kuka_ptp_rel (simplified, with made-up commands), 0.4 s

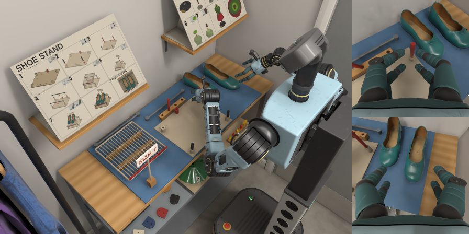R joints -22 38 20 134 -133 69 -90, 452 -321 143, 68 19 -71, 26 -97 0, 93, tips 19 -55 131, 19 54 131, -19 54 131, -19 -54 131. L joints 21 2 -40 103 8 -68 100, 530 -66 118, 62 -44 -65, -58 -82 0, 21, tips 18 19 131, 19 -19 131, -19 -18 131, -19 19 131. Torso joints 732. Base. Camera -184 836 1253, 46 -47 -75, -73 -68 -2

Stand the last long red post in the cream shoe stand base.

R: PTP_REL {A1 0.10, A2 0.05, A3 -0.04, A4 -0.05, A5 0.02, A6 0.05, A7 0.03}
R: GRIP(93.2)
L: PTP_REL {A1 -3.20, A2 4.02, A3 6.73, A4 7.13, A5 -5.13, A6 -4.75, A7 6.13}
L: GRIP(20.5)
